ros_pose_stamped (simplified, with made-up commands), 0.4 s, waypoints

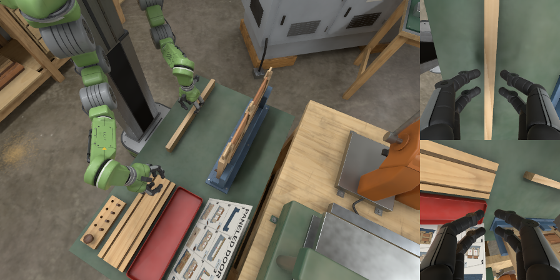R 449 -404 179, 24 31 -92, -29 93 23, 17, tips 18 -17 146, 18 16 146, -18 17 147, -18 -17 146. L 363 -2 72, 9 0 -100, 100 0 9, 34, tips 18 25 147, 18 -25 146, -18 -25 146, -18 25 146. Base. Camera 712 -497 972, -19 38 -91, 88 47 1
right_pose: {position: {x: 0.4493, y: -0.4037, z: 0.1794}, orientation: {x: -0.129, y: 0.971, z: 0.138, w: 0.144}}
right_gripper: {position: 0.0170}
right_thumb: {thumb_x: 0.0184, thumb_y: -0.0169, thumb_z: 0.1465}
right_index: {index_x: 0.0184, index_y: 0.0161, index_z: 0.1461}
right_middle: {middle_x: -0.0184, middle_y: 0.0167, middle_z: 0.1468}
right_ring: {ring_x: -0.0184, ring_y: -0.0168, ring_z: 0.1463}
left_pose: {position: {x: 0.3630, y: -0.0015, z: 0.0720}, orientation: {x: 0.706, y: 0.706, z: 0.031, w: 0.032}}
left_gripper: {position: 0.0344}
left_thumb: {thumb_x: 0.0181, thumb_y: 0.0252, thumb_z: 0.1466}
left_index: {index_x: 0.0184, index_y: -0.0251, index_z: 0.1462}
left_middle: {middle_x: -0.0184, middle_y: -0.0253, middle_z: 0.1462}
left_ring: {ring_x: -0.0184, ring_y: 0.0250, ring_z: 0.1465}
base: {forward: 0.0000, left: 0.0000, turn_left: 0.000}

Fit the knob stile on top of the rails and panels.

right_pose: {position: {x: 0.3765, y: -0.4893, z: 0.1216}, orientation: {x: -0.344, y: 0.909, z: 0.142, w: 0.186}}
right_gripper: {position: 0.0173}
right_thumb: {thumb_x: 0.0184, thumb_y: -0.0163, thumb_z: 0.1466}
right_index: {index_x: 0.0184, index_y: 0.0164, index_z: 0.1462}
right_middle: {middle_x: -0.0184, middle_y: 0.0163, middle_z: 0.1467}
right_ring: {ring_x: -0.0184, ring_y: -0.0169, ring_z: 0.1462}
left_gripper: {position: 0.0342}
left_thumb: {thumb_x: 0.0181, thumb_y: 0.0253, thumb_z: 0.1465}
left_index: {index_x: 0.0184, index_y: -0.0247, index_z: 0.1461}
left_middle: {middle_x: -0.0184, middle_y: -0.0258, middle_z: 0.1462}
left_ring: {ring_x: -0.0184, ring_y: 0.0245, ring_z: 0.1458}
base: {forward: 0.0002, left: 0.0000, turn_left: 0.000}
